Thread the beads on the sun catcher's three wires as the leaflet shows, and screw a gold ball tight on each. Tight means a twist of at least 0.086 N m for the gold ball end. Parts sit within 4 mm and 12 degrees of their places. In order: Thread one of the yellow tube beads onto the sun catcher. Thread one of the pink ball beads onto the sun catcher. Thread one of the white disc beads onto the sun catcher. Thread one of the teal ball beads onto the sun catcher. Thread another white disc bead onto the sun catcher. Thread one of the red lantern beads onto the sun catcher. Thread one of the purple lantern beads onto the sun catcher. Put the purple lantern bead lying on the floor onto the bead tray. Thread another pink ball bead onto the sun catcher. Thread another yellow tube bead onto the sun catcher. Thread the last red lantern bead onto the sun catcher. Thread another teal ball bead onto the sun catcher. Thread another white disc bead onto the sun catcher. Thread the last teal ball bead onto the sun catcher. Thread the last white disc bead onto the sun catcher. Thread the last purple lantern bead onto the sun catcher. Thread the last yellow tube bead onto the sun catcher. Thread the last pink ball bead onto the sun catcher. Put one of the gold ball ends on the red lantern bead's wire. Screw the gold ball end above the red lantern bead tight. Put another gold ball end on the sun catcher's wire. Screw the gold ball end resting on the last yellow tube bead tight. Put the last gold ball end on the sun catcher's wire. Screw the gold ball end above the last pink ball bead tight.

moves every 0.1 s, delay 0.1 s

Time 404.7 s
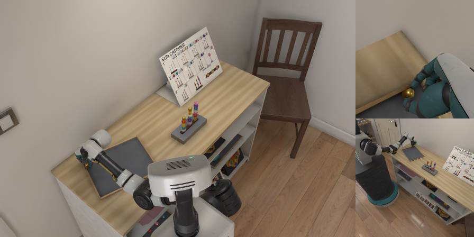C546 R396808475500600500407500536009t515530625i515564626m506543574r490540566l478539560e475773414

Rt500505500i501493500
Rt500502499i501496499
Rt500506498i501493497m500500499r500500499l501500499
R500499499t501510497i502490496m500500497r500500497l501500497
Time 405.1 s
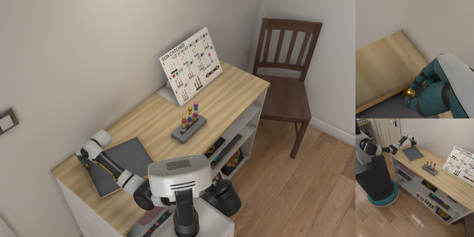C546 R396808476500600500407500536005t515532625i516560627m506543574r490540566l478539560e475773414

R503495501t501510497i501491497
R509489503t501511497i501491497m500500497r500500497
R518484509t501510497m500500497r500500497l500500498
R529480515m500500497l500500498
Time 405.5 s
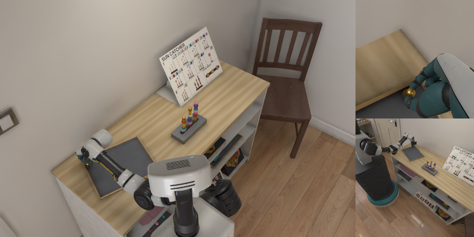C546 R397807476500600500407500536004t515533624i516559626m506543571r490540563l479540557e475774414

R538479520500501500500m500500497r500500497l500500498
R544479523m500500497r500500497l501501498
R547480524499501500500
R548480525m500500497r500501497l500501498
